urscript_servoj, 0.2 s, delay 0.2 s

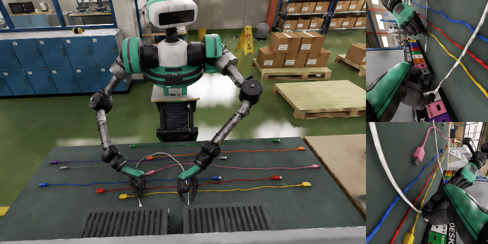R joints 26 42 -42 81 95 -37 -120, 543 -171 18, 69 11 -71, -15 99 1, 0, tips 13 41 124, 17 50 125, 6 44 68, -9 40 61, -21 40 55. L joints 69 33 -97 77 65 -11 -50, 602 43 65, 71 0 -70, 1 100 1, 11, tips 16 -28 124, 15 -65 125, 7 -43 74, -10 -40 66, -21 -39 60. Torso joints 337. Base. Camera 1079 38 795, -81 0 -59, 2 100 -3
servoj([0.4584, 0.7245, -0.7331, 1.4092, 1.6654, -0.6436, -2.0889]) # right
rq_move(255) # right
set_thumb([0.013, 0.041, 0.124]) # right
set_index([0.017, 0.050, 0.125]) # right
set_middle([0.006, 0.044, 0.068]) # right
set_ring([-0.009, 0.040, 0.061]) # right
set_little([-0.021, 0.040, 0.055]) # right
servoj([1.1997, 0.5750, -1.6990, 1.3520, 1.1310, -0.1915, -0.8683]) # left
rq_move(225) # left
set_thumb([0.016, -0.028, 0.124]) # left
set_index([0.015, -0.065, 0.125]) # left
set_middle([0.007, -0.043, 0.074]) # left
set_ring([-0.010, -0.040, 0.066]) # left
set_little([-0.021, -0.039, 0.060]) # left
set_torso([0.337])
set_base([0.000, 0.000, 0.0000])

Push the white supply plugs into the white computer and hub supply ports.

servoj([0.4784, 0.7020, -0.7182, 1.3564, 1.7151, -0.7136, -2.1821]) # right
rq_move(243) # right
set_thumb([0.015, 0.033, 0.124]) # right
set_index([0.016, 0.061, 0.125]) # right
set_middle([0.006, 0.044, 0.074]) # right
set_ring([-0.010, 0.040, 0.065]) # right
set_little([-0.021, 0.040, 0.058]) # right
servoj([1.1987, 0.5754, -1.6976, 1.3528, 1.1284, -0.1921, -0.8670]) # left
set_thumb([0.015, -0.028, 0.124]) # left
set_middle([0.006, -0.043, 0.074]) # left
